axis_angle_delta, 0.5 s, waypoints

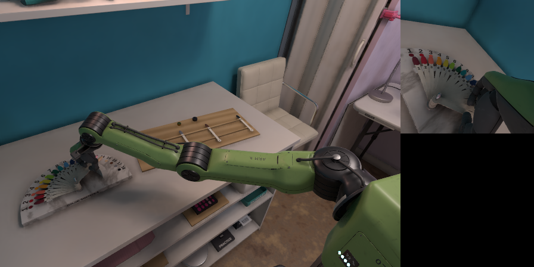R 664 -533 54, -7 6 -100, 69 -72 -10, 6, tips 17 32 107, 18 62 108, 6 43 74, -10 40 66. Base. Camera 490 71 659, -26 -73 -64, -95 30 4

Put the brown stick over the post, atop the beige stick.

position: -5.2 -14.7 4.7; rotation: -0.81 -0.57 -0.14 34.1; gripper: 0.6; thumb: 0.0 0.0 0.0; index: 0.0 -0.1 0.0; middle: 0.0 0.0 0.0; ring: 0.0 0.0 0.0
base: 0.0 0.0 0.0
